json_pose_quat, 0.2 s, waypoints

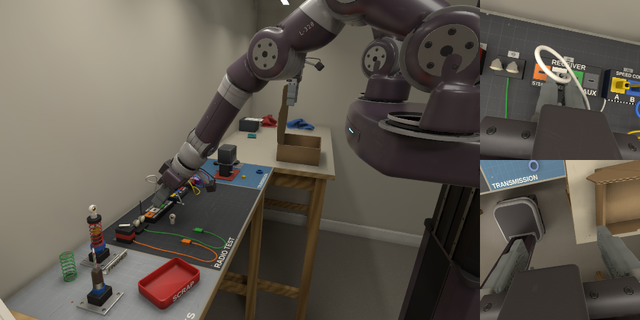R 323 -443 1152, 1 -1 -100, 0 -100 1, 94. L 613 49 912, 58 1 -82, 1 -100 -1, 12. Base. Camera 223 664 1281, 24 -91 -33, -96 -27 4
{"right": {"position": [0.323, -0.443, 1.152], "rotation": [0.003, 1.000, 0.000, 0.003], "gripper": 0.094}, "left": {"position": [0.613, 0.049, 0.912], "rotation": [0.004, -0.953, -0.002, -0.303], "gripper": 0.012}, "base": [0.000, 0.000, 0.000]}

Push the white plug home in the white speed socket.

{"right": {"position": [0.322, -0.443, 1.152]}, "left": {"position": [0.614, 0.049, 0.911], "rotation": [0.002, -0.954, -0.003, -0.299], "gripper": 0.000}}
